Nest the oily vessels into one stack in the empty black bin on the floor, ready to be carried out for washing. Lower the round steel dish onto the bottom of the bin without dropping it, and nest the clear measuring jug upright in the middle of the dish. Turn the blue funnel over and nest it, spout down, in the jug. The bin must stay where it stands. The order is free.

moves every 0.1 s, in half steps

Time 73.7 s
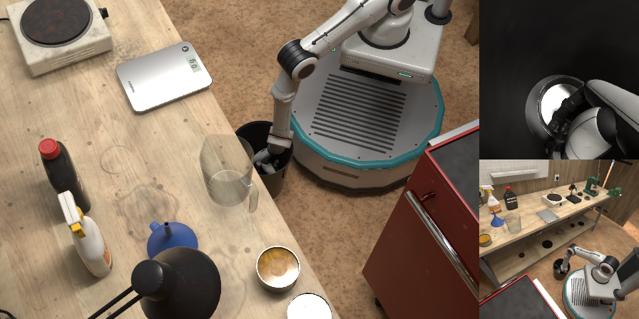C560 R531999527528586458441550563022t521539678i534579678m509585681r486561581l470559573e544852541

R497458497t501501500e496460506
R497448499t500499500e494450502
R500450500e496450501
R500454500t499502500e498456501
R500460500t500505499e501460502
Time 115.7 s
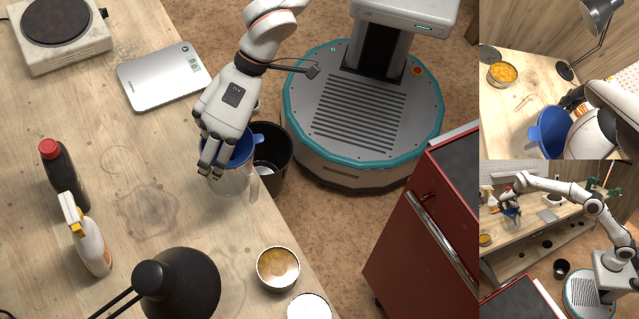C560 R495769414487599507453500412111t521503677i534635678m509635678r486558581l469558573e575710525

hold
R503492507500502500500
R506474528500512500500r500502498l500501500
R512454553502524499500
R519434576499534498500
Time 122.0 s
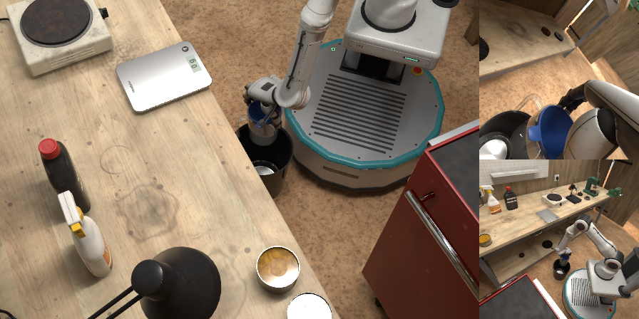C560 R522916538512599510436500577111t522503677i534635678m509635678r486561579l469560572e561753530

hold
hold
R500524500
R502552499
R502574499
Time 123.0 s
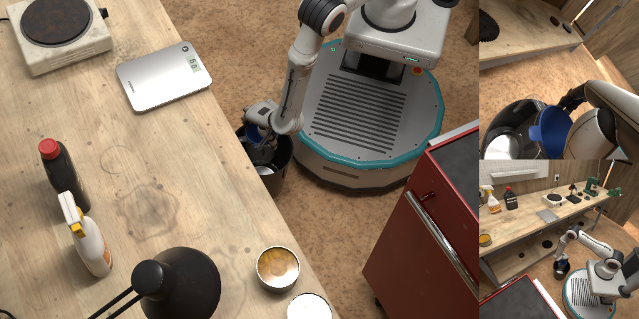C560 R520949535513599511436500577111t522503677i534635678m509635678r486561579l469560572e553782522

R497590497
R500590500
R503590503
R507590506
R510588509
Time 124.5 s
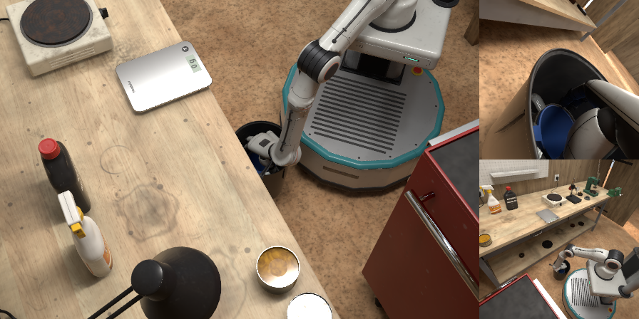C560 R522999538512599510436500577111t522503677i534635678m509635678r486561579l469560572e557836525

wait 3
R500498500t500510501i499495501m500495500
Rt500499500i500500501m500499500
Ri500501500m500501500
Rt500499500i500502500m500502500
Rt500499500m500503500
Rt500498500i500503500m500503500
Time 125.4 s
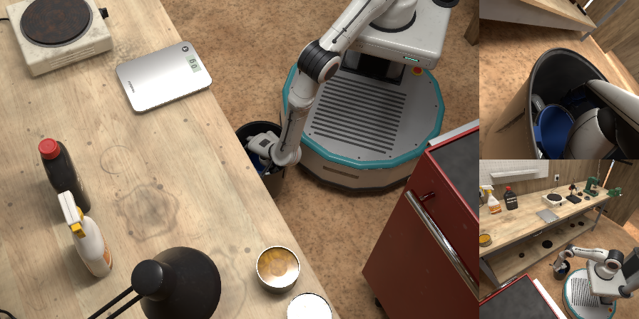C560 R522999537512599510436500577117t521499677i534637679m509638678r486561579l469560572e557836525

Rt500490500i500508500m500508500r500498505l501497503
Rt500490500i500506500m500506500l500498504
Rr500497509l501497508
Ri500499500r500499506l501499505
R500490500r500500505
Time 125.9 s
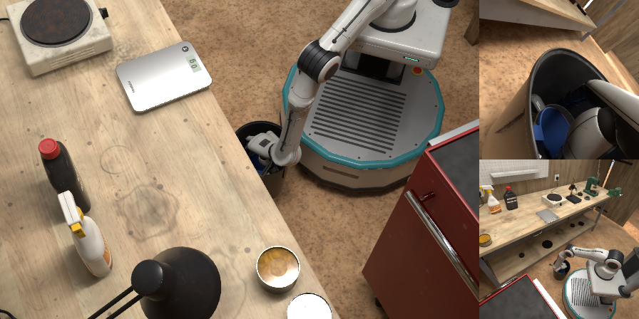C560 R523999538512599510436500577133t521489677i534643679m509644678r486558589l469556580e557836525

R500476500r500500503l501500502
R497458499r500500503l500500502
R497440499r500500503l500500502
R497422497r500499502l500500503
R497410497r500499502
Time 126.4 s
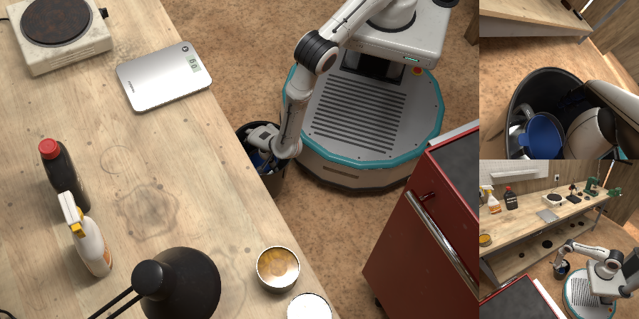C560 R522985537512599510436500577133t521489677i534644678m509644678r486557593l469556584e554822522

R497402497
R500396500l501499501
R503396501
R504396500
R505396496
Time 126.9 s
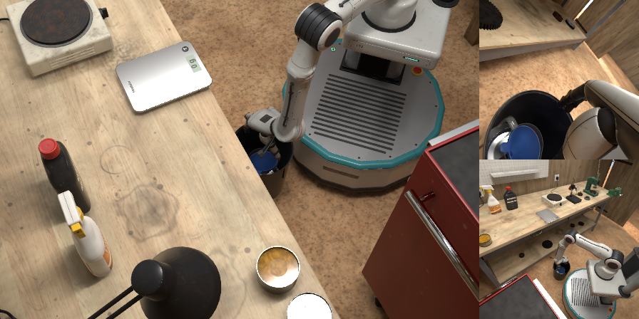C560 R522957537512599510436500577133t521489677i534644678m509644678r486557594l470555585e552794520

R507396491
R508398488
R511400489
R514412491
R513428495
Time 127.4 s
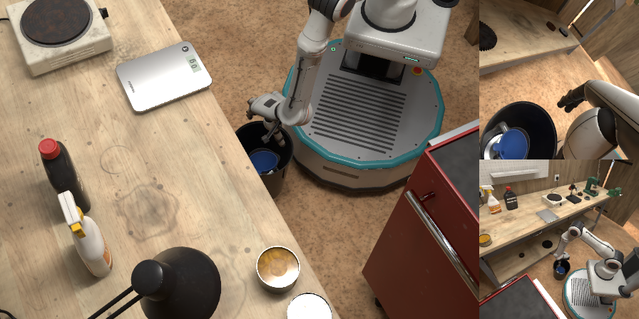C560 R525932534511599510436500577134t521489677i534644678m509644678r486557594l470555585e558769522

R510456498
R504482500
hold
hold
hold
hold
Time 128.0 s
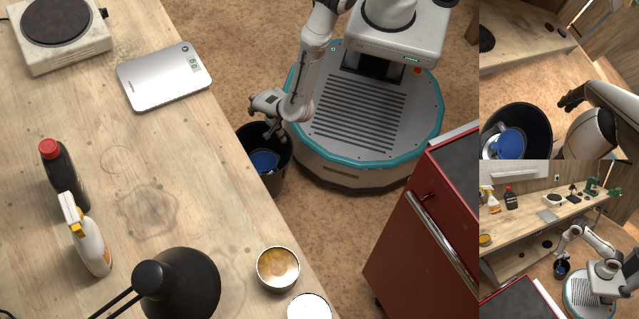C560 R526928534512599510436500577134t521489677i534644678m509644678r486557594l470555585e560764523

R502510506493498488500t500504500i500496500m500496500
R502520510482496475500
R496528512470494467500t500503500i500497500m500496500
R491528510461490466500t500508501i500497500m500496500r500500498l500501499
R490530508458486473500t500501500i500499500m500499500r499500500
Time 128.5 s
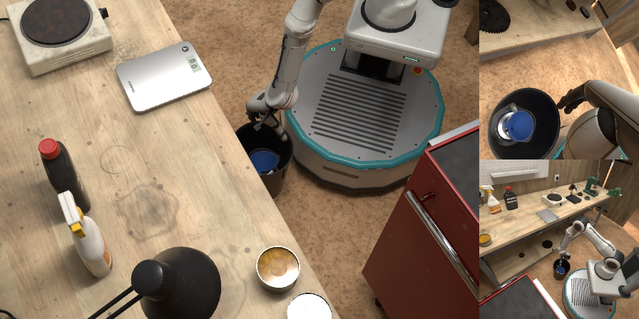C560 R527934534534594492436529571123t521495677i534638678m509639678r486557594l470555585e551763534

R492530507458484480500t500507501i500497500m500497500r500500499l500500499
R494524507465486488500t500496499i500502500m500501500r500500501l500500501
R493512505478490498500
R499506503487494501500
R500504500492496501500
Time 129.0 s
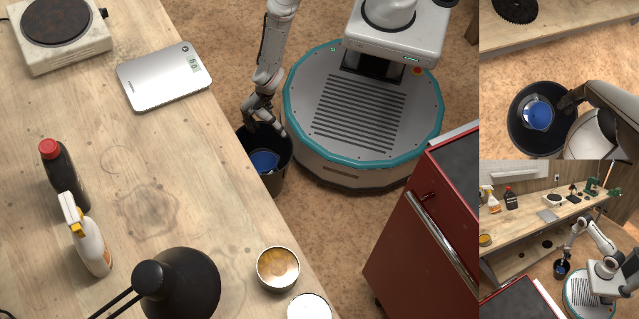C560 R526939534545585473432552552124t521494677i534640678m509639678r486557594l469556585e542766547

R498506501493496503500
R499506503491494504500
R498506501490494502500
R496506501492494501500
R500506500492496501500
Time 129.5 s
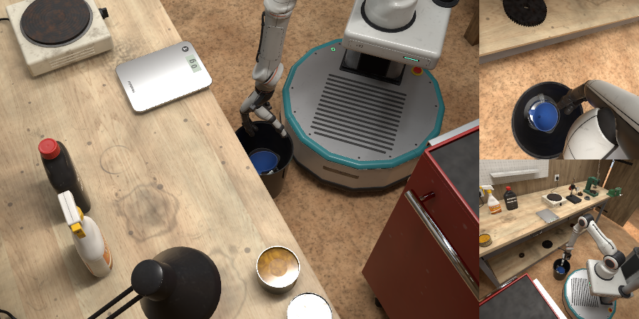C560 R525941534545584469429555544124t521494677i534640678m509639678r486557594l469556585e540768551

R504506499491496499500
R500504500492494501500
R496506501489492504500
R497512503486488509500
R500516504487486516500
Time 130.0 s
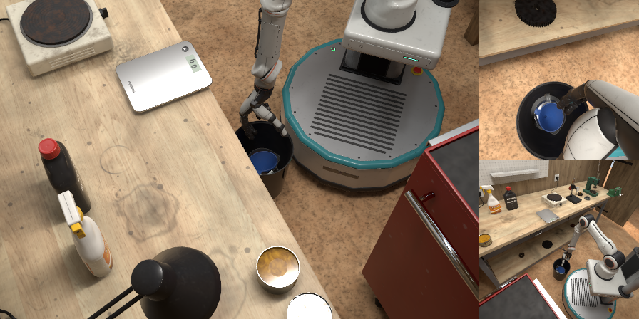C560 R526943534547581464426558534124t521494677i534640678m509639678r486557594l469556585e537771555

R495518504486484520500
R494520507484480521500
R498524505486474525500
R501528502489466534500
R503532501496462540500
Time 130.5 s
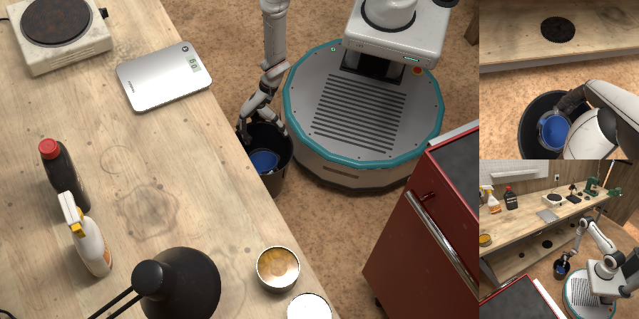C560 R524950535537586464410543509125t521494676i534640678m509639678r486557594l469556585e533779560

R504530499501462542500
R506528498508462542500
R509528496512462543500
R510542492514466537500
R509560490513472529500
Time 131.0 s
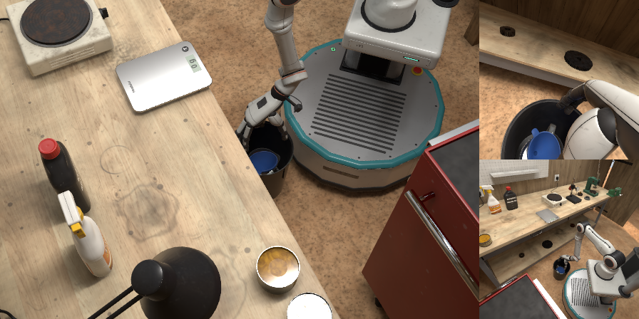C560 R524959535513597481403508476125t521494676i534640678m509639678r486557594l469556585e532793556

R508576488509484518500
R510584488
R509580490
R507572495
R504556499
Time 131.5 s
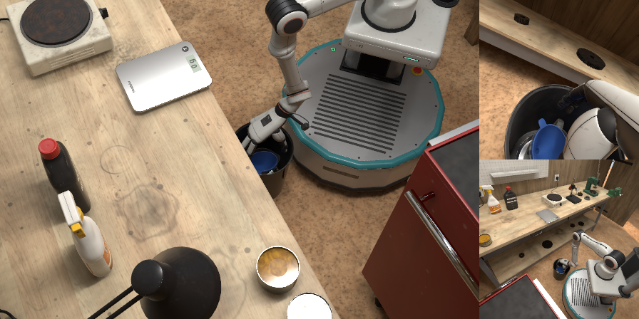C560 R525980533506599486405502469125t521494676i534640678m509639678r486557594l469556585e534816551

R502542499
R500524500
hold
hold
R502498499
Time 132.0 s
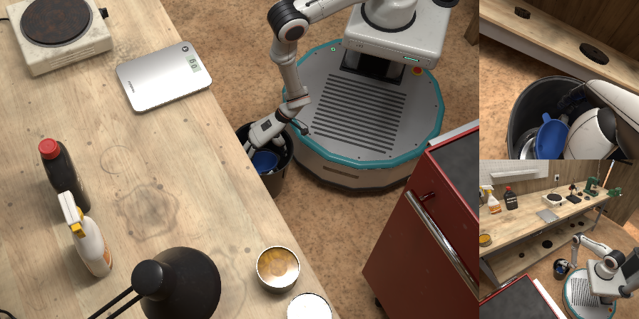C560 R525986533506599485405502470125t521494676i534640678m509639678r486557594l469556585e536822552

R502500499
R502510499
R500522500
R503528501
R501526502
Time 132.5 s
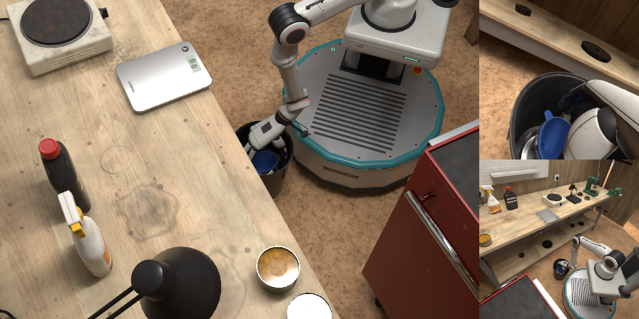C560 R525991533506599485405502469125t521494676i534640678m509639678r486557594l469556585e537826552

R503520501
R500514500
hold
hold
R500498500
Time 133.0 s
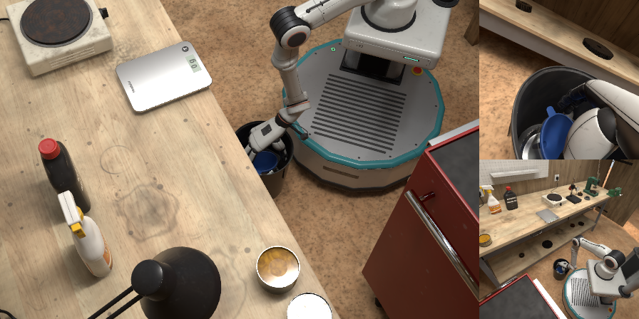C560 R526994533506599485405502470124t521494676i534640678m509639678r486557594l469556585e538829552

hold
Rt500502500m500499500
Rt500508500i500494500m500493500
Rt500513500i500490500m500489500
Rt500512500i500490500m500488500
Rt500512500i500490500m500501500
Rt500510500i500490500
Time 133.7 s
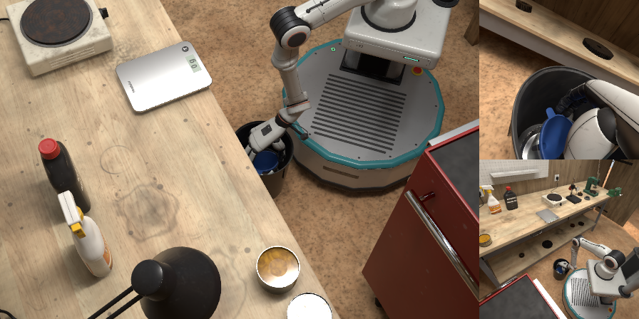C560 R526994533506599485405502470098t522509677i533625679m509632678r486557594l469556585e538829552

Rt500499500i500490500
Rt499500500i500503499m500494499r500500499l501500499
Rt500505500i500502500m500492500r500501496l501500497
Rt500514500i500499500m500490500r500500496l501501496
Rt501511500i500497500m500493500r500500496l501501496
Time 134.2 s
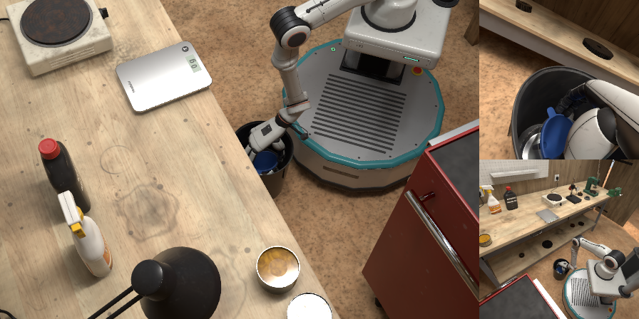C560 R526994533506599485405501470093t522512677i534622678m509630678r486557590l470557581e538829552

Rt500505500i500499500m500495500r500500496l501501496
Rm500494500r500500496l500500497
Rr500501497l500500497
Rt499506500m500494500l500500499
hold
hold
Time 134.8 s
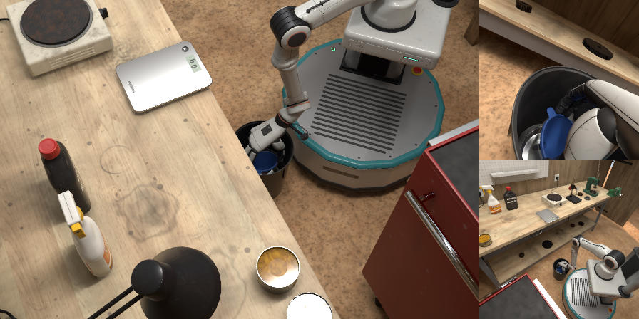C560 R526994533506599485405501470093t521511677i534622678m509629678r486558586l470557577e538829552

R500494500
R500488500
R499484498
R499486498t501505500i500497500m500496500
R500486500t501505500i500496500m500496500
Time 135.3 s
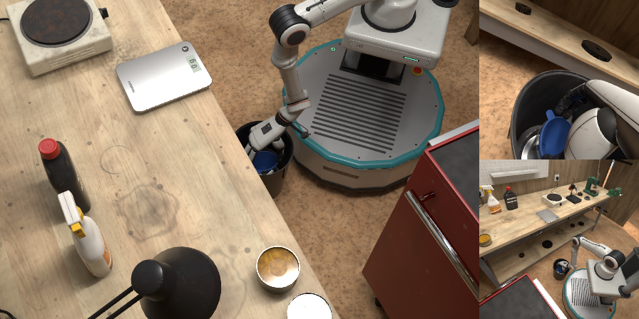C560 R525991532506599485405501470084t521518677i534622678m509624678r486558586l470557577e537827552

R501486502t501506500i500495500m500495500r499501499l500500499
Rt500496500m500496500r500499508l500498507
Rm500497500
Rl501499506
R500498500t500495500i500503500m500502500
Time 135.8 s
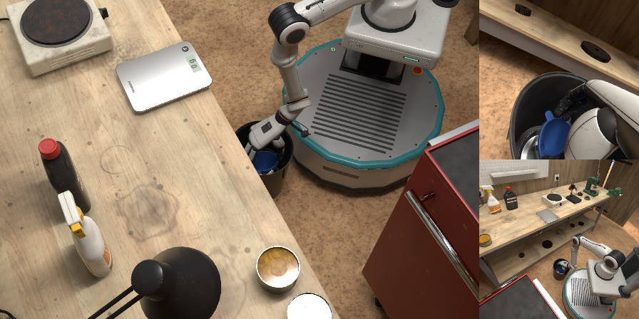C560 R526990533506599485405501470080t521516677i534617678m509618678r486557593l470555584e537825552

Rt500491500i500509500m500508500
Rt500486500i500514500m500514500
Rt500483500i500516500m500516500
Ri500511500m500512500
hold
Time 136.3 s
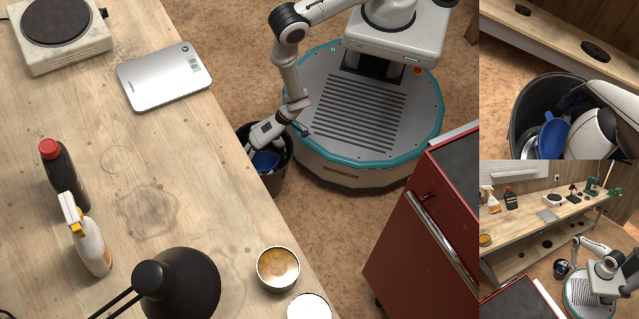C560 R525990533506599485405502470120t521496677i534637678m509637678r486557594l470555585e537825552

hold
hold
R500502500
R499510503
R499516503
R501518502
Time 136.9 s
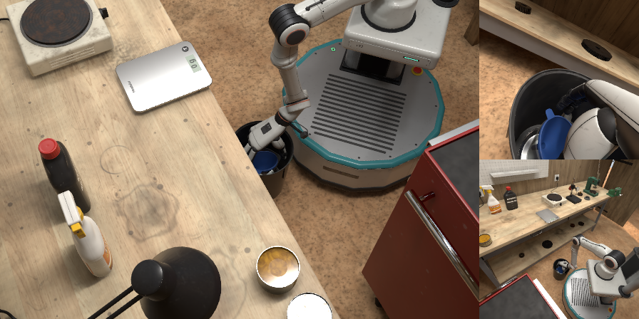C560 R525992533506599485405502470121t521495677i534637678m509638678r486557594l470555585e537827552

R500516500
R501514502
R498510501
hold
hold
